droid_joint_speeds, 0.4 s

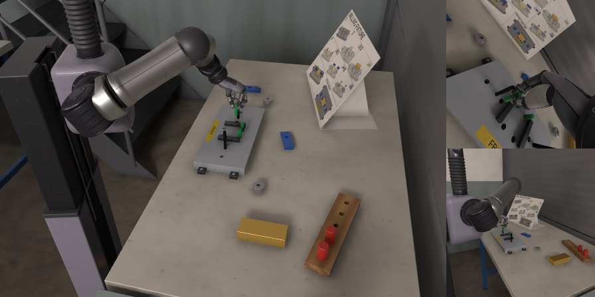R joints 116 -17 61 92 80 68 -63, 422 201 973, 0 0 -100, 99 -10 0, 3, tips 13 32 105, 20 47 106, 6 49 106, -8 36 47. Torso joints 824. Base. Camera 386 -980 1700, -1 79 -61, 100 -2 -4

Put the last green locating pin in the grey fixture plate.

[-0.13, 0.02, 0.03, -0.02, -0.12, 0.07, 0.00, 0.99, 0.000, 0.000, 0.000, 0.000, 0.000, 0.000, 0.000, 0.000, 0.000, 0.000, 0.000, 0.000, -0.003, 0.000, 0.000, 0.000]
